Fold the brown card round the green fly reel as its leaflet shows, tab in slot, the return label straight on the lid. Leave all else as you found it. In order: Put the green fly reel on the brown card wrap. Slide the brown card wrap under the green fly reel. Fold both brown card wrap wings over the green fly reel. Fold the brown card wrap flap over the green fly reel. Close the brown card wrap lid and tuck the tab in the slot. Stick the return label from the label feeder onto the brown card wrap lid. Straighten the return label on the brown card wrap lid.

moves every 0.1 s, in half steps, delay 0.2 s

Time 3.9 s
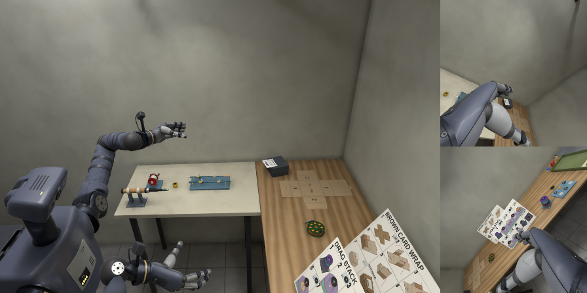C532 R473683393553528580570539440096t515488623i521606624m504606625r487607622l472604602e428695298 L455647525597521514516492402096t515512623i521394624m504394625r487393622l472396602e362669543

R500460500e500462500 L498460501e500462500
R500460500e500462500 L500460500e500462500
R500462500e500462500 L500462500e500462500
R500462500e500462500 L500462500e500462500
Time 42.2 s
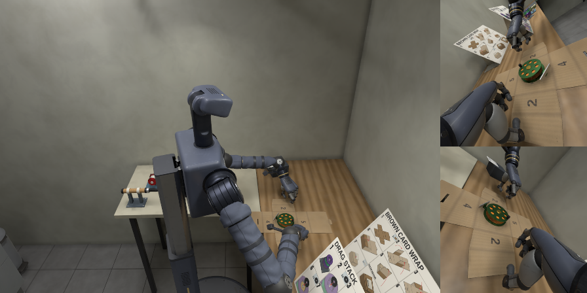C532 R575790498507599513551485585025t517519607i516574608m506544574r490540566l479539560e536727397 L580790567505599487458514590024t517481606i517425608m506457575r490460566l479461559e492736595

R499494498498500501500 L499492503
R493498465496500502500 L497496538503500501500
R485498431491502505500 L492496572508500503500
R468498420485502510500 L478496581518500509500
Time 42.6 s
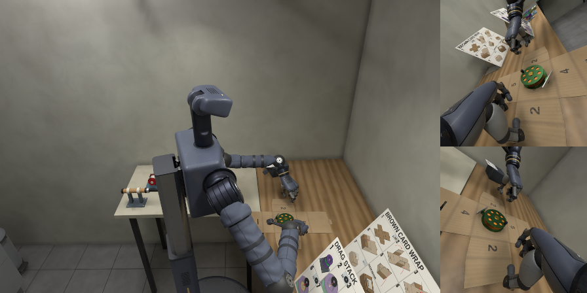C532 R575786500507599512551486585025t516519607i516574608m506544574r490540566l479539560e538727398 L579786565505599488458514590024t517481606i517425608m506457575r490460566l479461559e492736595

R456498426478502514500 L464498575524498512500
R451498435472502516500 L458498568528498515500
R451498440472502519500 L458500567530498514500
R452500441472500519500e509470482 L459500566530498514500
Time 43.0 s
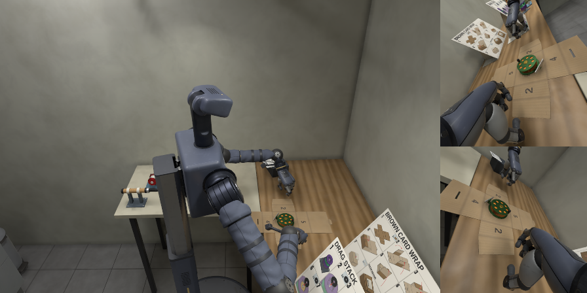C532 R569786484501600502553498585025t516519607i516575608m506544574r490540566l479539560e535719388 L575786581500600499457501590025t517481606i517425608m506457575r490460566l479461559e490732602

R452500441472500519500 L457500565531498516500
R452500441472502519500 L458500562531498516500
R454500445472502516500 L460500558527498513500
R471500465482500509500 L474500538517498507500
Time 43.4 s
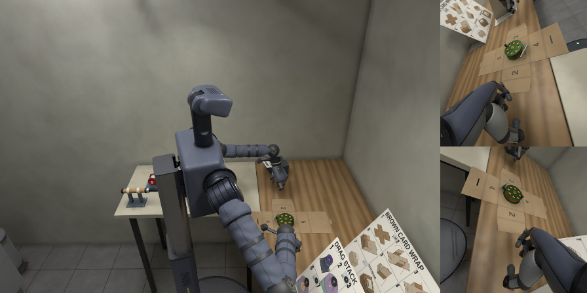C532 R558786471488597481552522582025t516519607i516575608m506544574r490540566l479539560e536713383 L565786596489597521457477587025t517481606i517425608m506457575r490460566l479461559e485727609

R489500488493500504500 L489500514506500504500
L500500500
hold
hold
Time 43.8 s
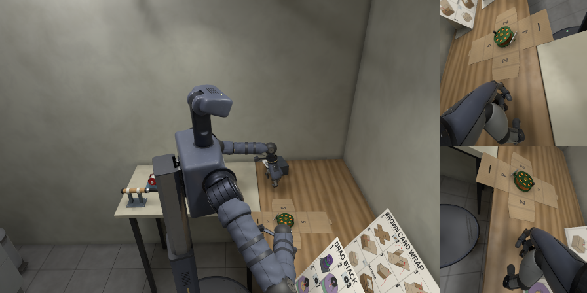C532 R551785463481593469551537578025t516519607i516575608m506544574r490540566l479539560e535711382 L559785605483593533458463583025t517481606i517425608m506457575r490460566l479461559e483724612

hold
R521506528512500494500 L519506475487500493500
R544514556524498486500 L537514450473502487500
R554518567529498483500 L547520438468502485500
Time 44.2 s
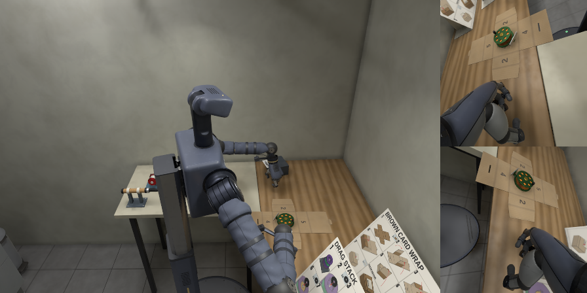C532 R552786463480593469551537578025t516519607i516575608m506544574r490540566l479539560e535711382 L560785605483593533458463583025t517481606i517425608m506457575r490460566l479461559e483724612

R555518568531498482500 L548518440469502484500
R552518568532498479500 L547518438469502484500
R550518567532498479500 L545518439469502484500
R551518566530498480500 L544518442468502485500
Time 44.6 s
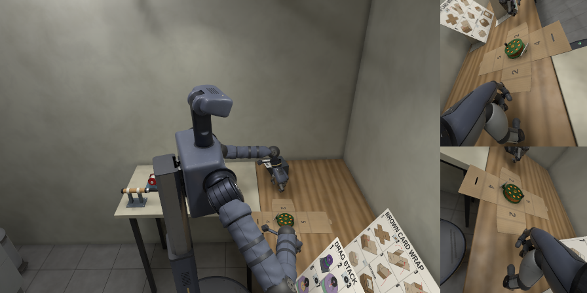C532 R562789476491599487552515584025t516519607i516575608m506544574r490540566l479539560e536717386 L569789592493599513457485589025t517481606i517425608m506457575r490460566l479461559e487729606

R550518562528498481500 L543516444469502484500
R532512540519500488500 L527510466481502489500
L510504488
hold
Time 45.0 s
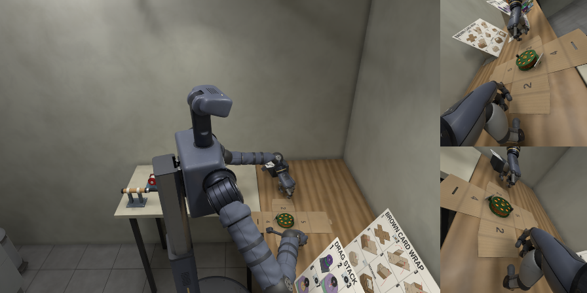C532 R574793491505599509551490585025t516519607i516575608m506544574r490540566l479539560e535724393 L579793578504599490458511590025t517481606i517425608m506457575r490460566l479461559e494734598

L497500499
R500500500
hold
hold
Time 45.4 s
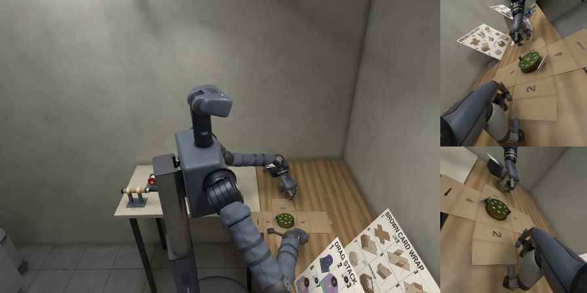C532 R575794493507599512551486585025t516519607i516575608m506544574r490540566l479539560e535725394 L580793577506599487459514590025t517481606i517425608m506457575r490460566l479461559e495734596

hold
R499516498 L498516505
R500532496 L498532510
R498532496 L501532506
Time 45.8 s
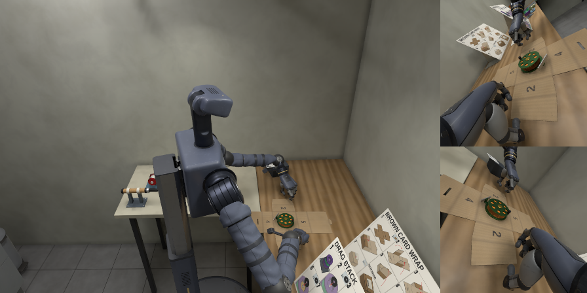C532 R575794493507599512552486585025t516519607i516575608m506544574r490540566l479539560e535726394 L580794577506599487459514590025t517481606i517425608m506457575r490460566l479461559e495734596

R500520500 L503520501
R500510504 L500508496
R499504507 L498502492
R500502513 L498502487
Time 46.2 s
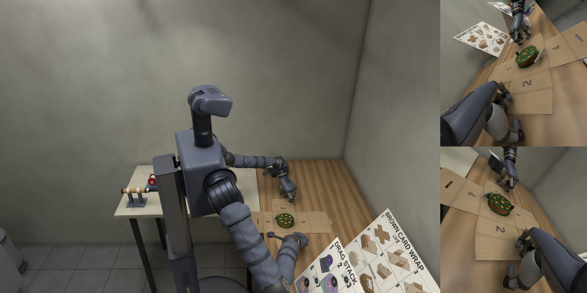C532 R575799493507599512552486585025t516519606i516575608m506544574r490540566l479539560e534727395 L580799578506599487459514590025t517481606i517425608m506457575r490460566l479461559e497735595

R501502515 L500502487t501500501
R501502515 L501502484
R501502515t501499501 L499502485
R501502515t502500500 L497504486
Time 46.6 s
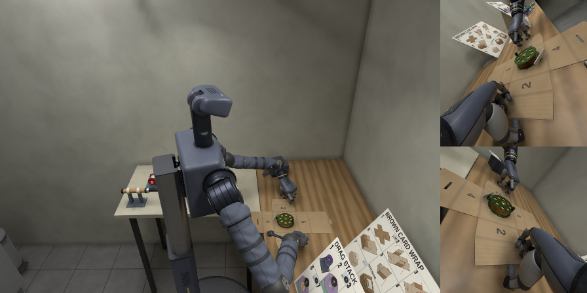C532 R575799495507599512551486585025t515520606i516575608m506544574r490540566l479539560e534728397 L580799576506599488459514590025t517481606i517425608m506457575r490460566l479461559e496735594

R502502513t503501500 L500504491
R501498511 L500502496
R500494509t503501500 L499496498
R500494504502500499500t503502500
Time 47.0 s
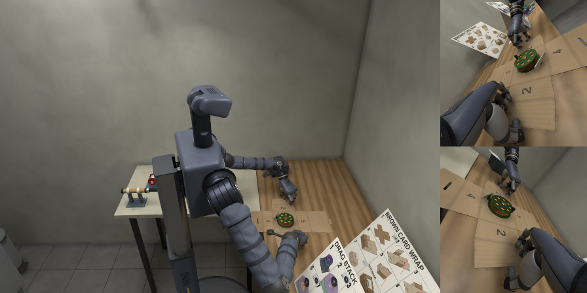C532 R575799496507599511551486585026t515518607i516575608m506544574r490540566l479539560e535729399 L580799573506599488459513590025t516481606i517425608m506457575r490460566l479461559e495736594

R500496500 Lt499500500
Rt502501499
Rt501501499
hold
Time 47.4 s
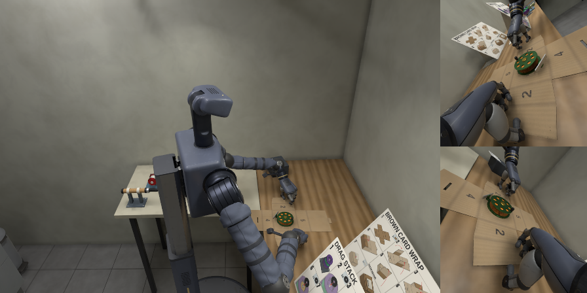C532 R575798497508599512551486585025t518519607i516575608m506544574r490540566l479539560e535729399 L580798573506599487459514590025t517481607i517425608m506457575r490460566l479461559e495736594

hold
R513500495493512499500 L515498517507490496500
R524500490485524497500t499500500 L530498532513478495500
R529500487480528497500t498500500e491522522 L535498538517474494500
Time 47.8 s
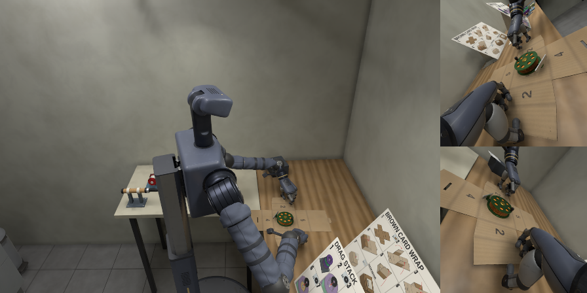C532 R575798497508599512551486585024t519520606i516575608m506544574r490540566l479539560e535729399 L580798573506599487459514590025t516481607i517425608m506457575r490460566l479461559e495736594

R529500487482526496500e497518524 L533500535516476492500
R519506493489516497500t499499500 L521506519511484495500
R505512497 L506512504
L499512498
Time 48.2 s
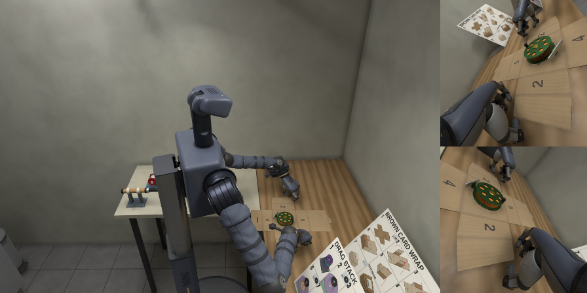C532 R581798494511599499566494575024t517520606i516575608m506544574r490540566l479539560e533734403 L587798581511599499445507583025t516481607i517425608m506457575r490460566l479461559e495736595

R498504501 L500504500500500500500
R498502501
Lt501500500
hold
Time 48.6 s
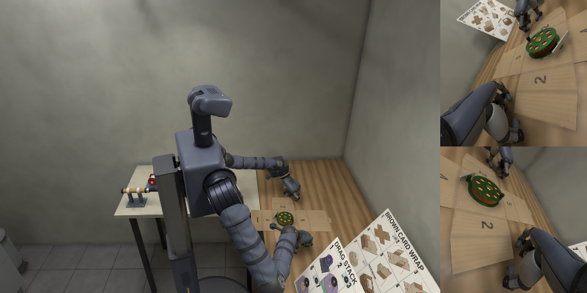C532 R582800494511599497567495574025t517519606i516575608m506544574r490540566l479539560e532735404 L588800581512599502442506581025t516481607i517425608m506457575r490460566l479461559e495736594

R501502502 L500504496
R501500506500502500500t501500501 L499504494
L499504494
R502502504500500500500
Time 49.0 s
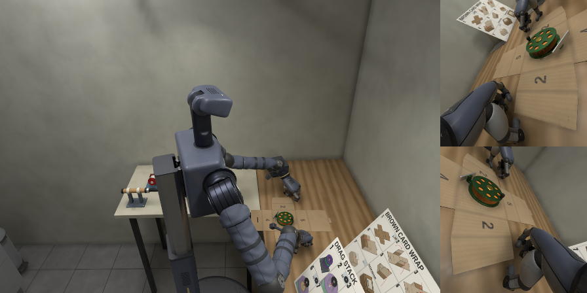C532 R582800494511599497567495574025t516519606i516575608m506544574r490540566l479539560e532735404 L588800581512599502442506581025t516481606i517425608m506457575r490460566l479461559e495736594

R501502502t501501500
hold
hold
R500502504 L499504494497500499500
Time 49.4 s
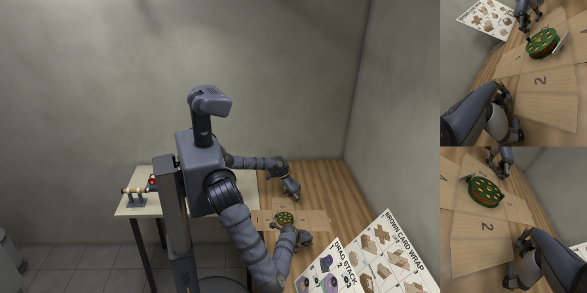C532 R582800495511599496568495573025t517519606i516575608m506544574r490540566l479539560e532735405 L588800581512599502442505581024t516481606i517425608m506457575r490460566l479461559e495736594

R500502509 L499504489
R501502511 L498504487
R501502511 L499504489
R501502511 L499504489
R502502513t501500500 L499504485
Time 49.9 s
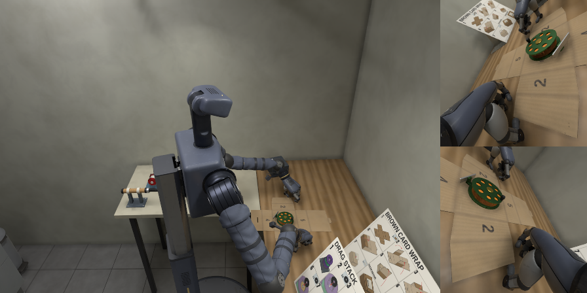C532 R582800496511599496568495573025t517520606i516575608m506544574r490540566l479539560e532736406 L588800579512599501442506581024t516481606i517425608m506457575r490460566l479461559e495737593

hold
R503500510 L500504487t504499500
R503494510t503502500 L500498487
R503490510 L501494488t505498499
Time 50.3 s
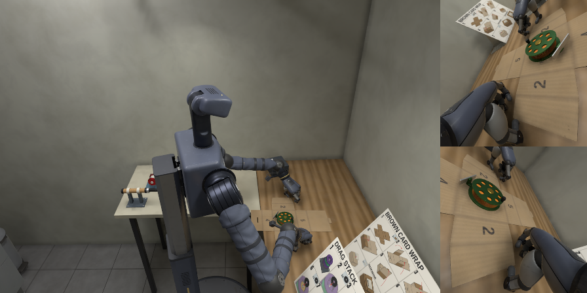C532 R582800497511599496568496574026t515518607i516575608m506544574r490540566l479539560e533736407 L588800578512599501442506581026t514482607i517425608m506457575r490460566l479461559e494737593

R502490508t504503499 L499494489t506497498
Rt505504498 Lt506496497
Rt505505498 Lt506495497
Rt506505497 Lt506495497
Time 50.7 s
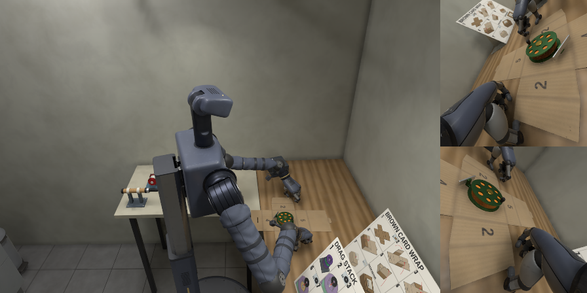C532 R582799497511599496568496574027t515517608i516575608m506544574r490540566l479539560e533736407 L588799578512599501442506582027t515483608i517425608m506457575r490460566l479461559e494737593

Rt506506497
Rt506506497 Lt506495497
R498490505t506506497 L500496482
R500488500t506506496 L498494474t505495496
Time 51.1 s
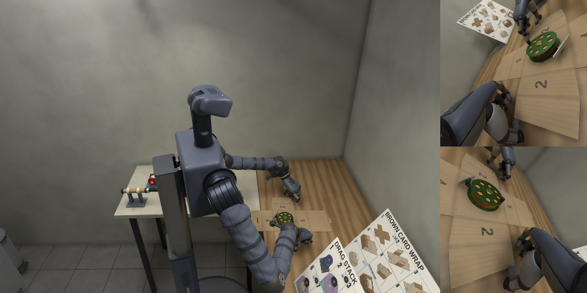C532 R582799497511599496568496574027t515517607i516575608m506544574r490540566l479539560e533736407 L588799578512599501442506582026t516482607i517425608m506457575r490460566l479461559e494737594

R500486496 L497492468497500499500
R498484496504502500500t506505496 L498490465496500500500
R498482501506502499500 L498488465
R498482505506500499500 L498488465494498501500
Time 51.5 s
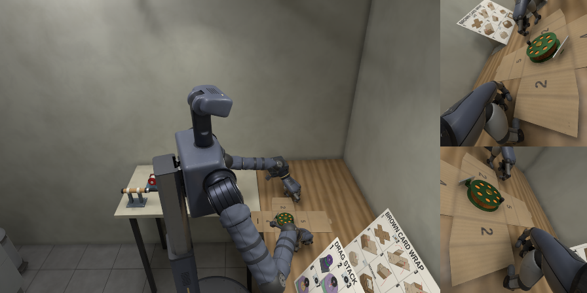C532 R582798495511599495567496574025t516520606i516575608m506544574r490540566l479539560e533734405 L587797577513599501443506582024t516481606i517425608m506457575r490460566l479461559e493737593

R499482512506500499500 L498488470494498501500
R500480518506502499500 L499488471493500499500
R502478521508502498500t504500499 L498486470491500500500
R500476522509500500500t503499500 L498484470489500501500t505499499
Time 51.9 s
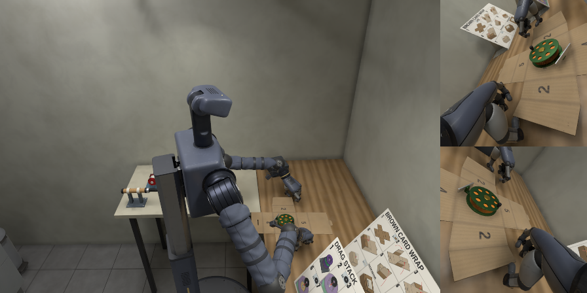C532 R582794494512599499567493574022t517523604i516575608m506544574r490540566l479539560e532733402 L587793573513599499442508581023t516479605i517425608m506457575r490460566l479461559e493737594

R502474521509500500500t502498501 L498480470489500501500t504501500
R503470519508500498500t501497501 L497474477493500499500t502502501
R499480512t500497501 L498480487495498498500t499503502
R496490502502498499500t500497501 L494492501498502501500t497503502
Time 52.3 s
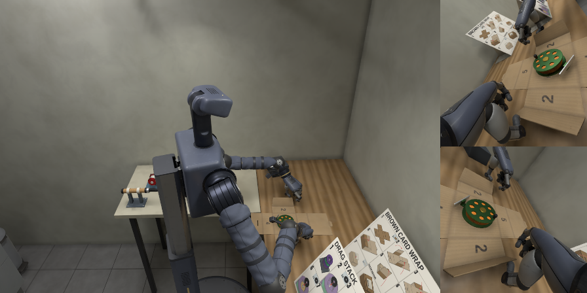C532 R582789498512599504567488573022t520523604i516575608m506544574r490540566l479539560e533733403 L587789568513599492443514581021t521477604i517425608m506457575r490460566l479461559e492738593

R479498481502486504500 L481498521498514505500t496502502
R461500459504474507500 L466498544500526509500
R445498440495474512500t498499501 L453496562509526513500
R438496431484480517500t497500501e510438441 L447496572519520515500
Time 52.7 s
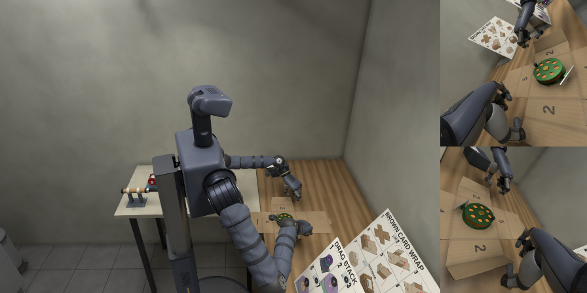C532 R580786498512599507564487576025t521519606i516575608m506544574r490540566l479539560e533731400 L585786568511599490446515583024t518480606i517425608m506457575r490460566l479461559e491737595

R437498429477490521500t497500501e510448454 L446496575527510518500
R440500432471498522500t497501500e505462466 L449498576531502518500
R443500432468502521500 L453500575533498517500
R445498432468502521500t499500500 L454500573533496517500
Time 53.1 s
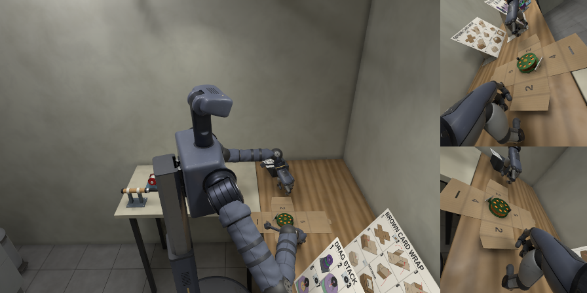C532 R568786484500600500553500585025t518519607i516575608m506544574r490540566l479539560e534720388 L574786583500600501458499591024t517481607i517425608m506457575r490460566l479461559e489731603

R443500432468502521500 L453500571533496517500
R448500437470502520500 L455500566532498515500
R468500460480502513500 L472500541521500510500
R488500486 L490500516
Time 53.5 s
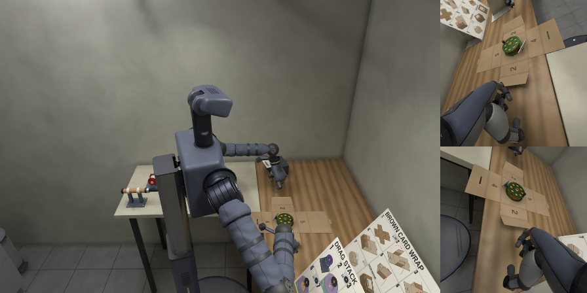C532 R555786469486596477552527581025t516519607i516575608m506544574r490540566l479539560e534714383 L564786600487596525458472586024t517481607i517425608m506457575r490460566l479461559e484726610

L501500502
hold
hold
hold
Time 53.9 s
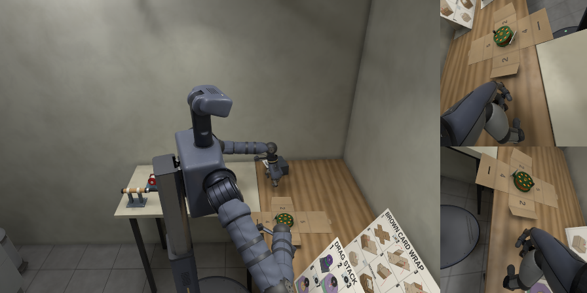C532 R550785464480593469551537578025t516519607i516575608m506544574r490540566l479539560e534713382 L560785606483593534459463583024t517481607i517425608m506457575r490460566l479461559e483724612

hold
Lt512493503i500493502m500500505r500500502
L500500500t536475501i501468507m498489531r500502515l500502505
Lt548455490i503449501m497446550r496477547l496493529
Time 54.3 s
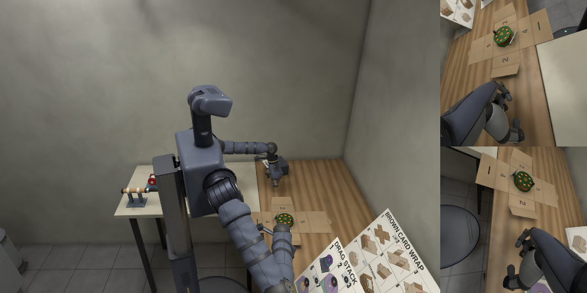C532 R550785464480593469551537578025t516519607i516575608m506544574r490540566l479539560e534713382 L560785605483593534459463583024t517481607i517425608m506457575r490460566l479461559e483724612

Lt536442475i508449490m498403527r492426547l488460544
Lt507441466i508470487m500406491r492397510l477426524
Lt488459475i506487490r496423483l483430497
Lt486481488i503493493l496457481
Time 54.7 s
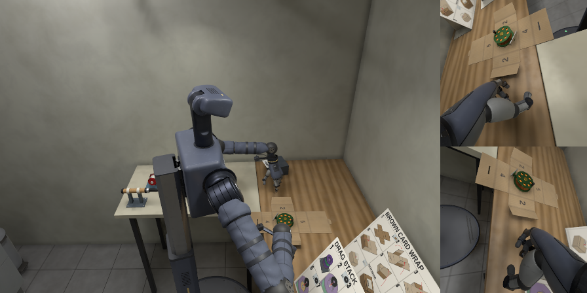C532 R551785464480593469551537578025t516519607i516575608m506544574r490540566l479539560e534713382 L560785605483593534459463583035t568437599i520373610m503401627r486433616l474452592e483724612

Lt490494498i502495494r501492492l501488491
Lm500498498l502494494
Rt514508503i500507503m500500505r500500501
Rt537525501i501533507m498510532r500498514l500499504
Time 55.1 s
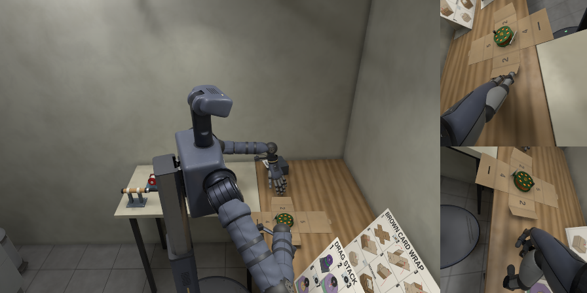C532 R551785464480593469551537578025t516519607i516575608m506544574r490540566l479539560e534713382 L560785605483593534459463583029t558397574i526358598m504348603r482356599l459380588e483724612

Rt548545490i503550501m497554550r496524546l496508529
Rt536558475i509554486m498597527r493575547l486542544
Rt507558466i508532485m500594491r493603510l479575523
Rt488541475i507515488l486572494
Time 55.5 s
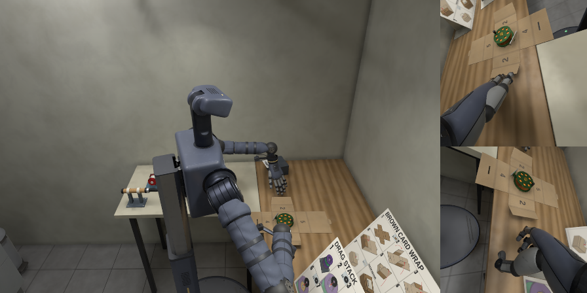C532 R551785464480593469551537577026t554543608i517608615m504558612r490540589l481539570e534713382 L560785605483593534459463583029t556396574i527357597m504347602r483355597l460377585e483724612

Rt487520487i503505495m501515488r499532480l495540482
Rt492507496i502503497m500505496r500508492l501510493
R502502499500498500500t495502500m500503498l501504495 L500502500
R508512503498494496500l501503497 L504510503500504496500
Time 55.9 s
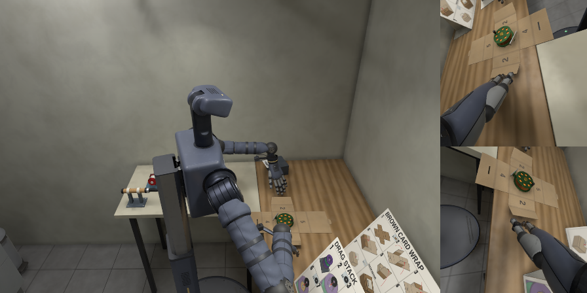C532 R551785464480593469551537578030t560602575i526642598m504651604r483642600l459619590e534713382 L560785605483593534459463583029t556396574i527357597m504347602r483355597l460377585e483724612

R517520507497488490500 L509520504502510490500
R521524510498484487500 L512524505502512486500
R522524511497484486500 L513524503502514486500
R517518516495482485500 L510518493503516485500
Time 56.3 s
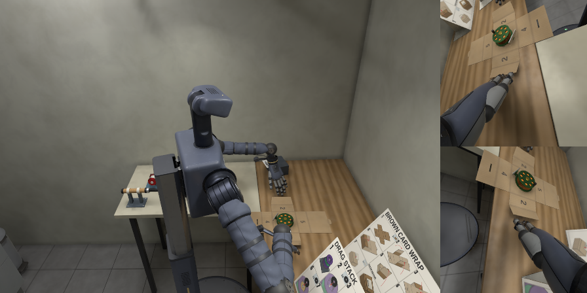C532 R552788464484593467549536579030t555604574i527643597m504654602r483645597l460623585e534715384 L561788606488593534460464584029t556396574i527357597m504347602r483355597l460377585e483724612

R511510521493482486500 L508512480506518486500
R507508528498488487500 L503508471501512488500
R501506533504494491500 L501504466495504494500i500500501
R498492528509498495500 L495492469491500496500
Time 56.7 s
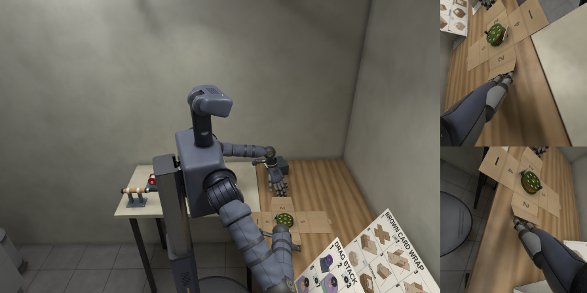C532 R557792467498593463542535584030t555604575i527643597m504654602r483645597l460623585e536719388 L564792605502593538467465588029t556396574i527357597m504347602r483355597l460377585e481726611

R497478521510498497500i500501499 L490478476489498497500i500499500m500501501
R497464521513498495500 L486466478487496496500m501501501
R498458526517498494500 L484460472485496497500i500499499
R496460536520496494500 L481460463482496496500i500500499m501500501
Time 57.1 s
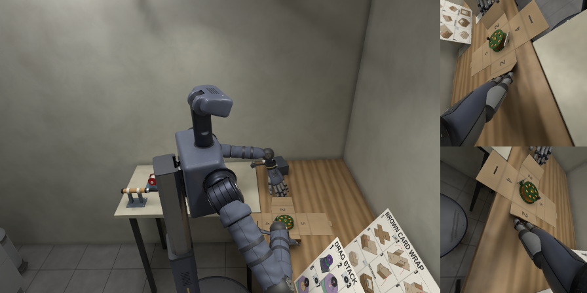C532 R557790473504594467541529587030t555604575i527643597m504654602r483645597l460623585e536721390 L563790598506594532466471590029t556396574i527357597m504347602r483355597l460377585e478727611

R498468548520496494500i500501499 L481468449480498497500i500503503m500498499
R499480559521496496500m501497503 L483480439479496497500i501501500
R500492565521496496500m501501498e507522528 L482492433479496497500i501498498
R500504567519496497500m501498500 L482504430480498497500m501498497
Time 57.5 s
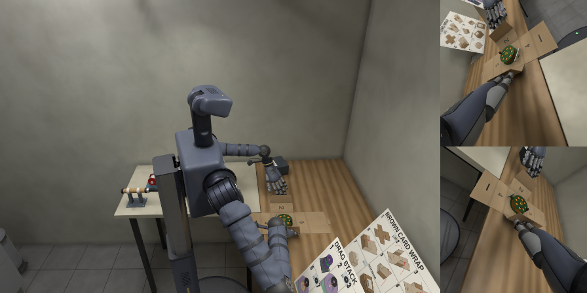C532 R557782481508598480540515591030t555604575i527644597m504653603r483645597l460623585e535721390 L559782590509598520463484592028t556396574i526358599m504348604r483355597l460377585e472726613

R500512561516496496500m501502497 L483512437484498495500
R500512536510496497500m501502497 L491512460489498497500
R500504513m501504496 Lm501500499
hold
